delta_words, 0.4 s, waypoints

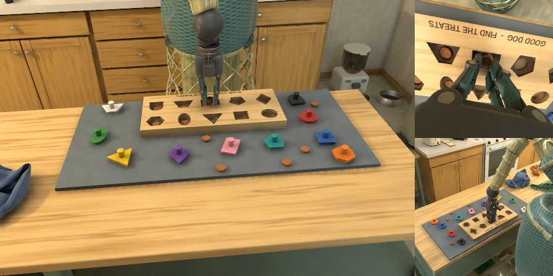R -6 575 982, 0 100 1, 100 0 -5, 20. Base. Camera 645, -1 60 80, 100 2 0

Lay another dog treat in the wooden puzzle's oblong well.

R down 7 tipaway 0 close 1 B500500500
